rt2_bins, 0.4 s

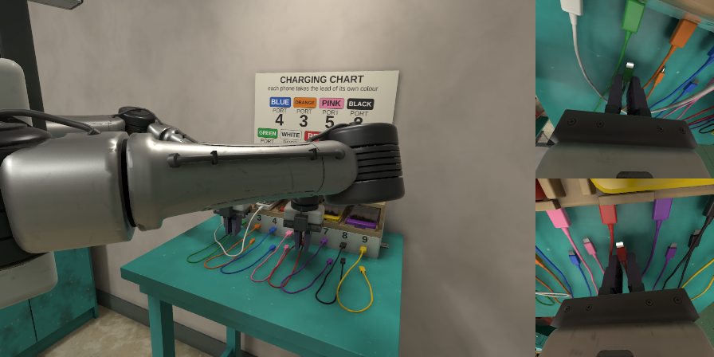R 603 -168 38, 5 1 -100, 39 -92 1, 11. L 534 26 38, 5 2 -100, 35 -94 0, 11. Base. Camera 16 -554 383, 73 64 -24, 66 -75 3

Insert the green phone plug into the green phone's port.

0 124 170 165 128 127 108 255 135 164 167 128 129 114 255 128 128 128
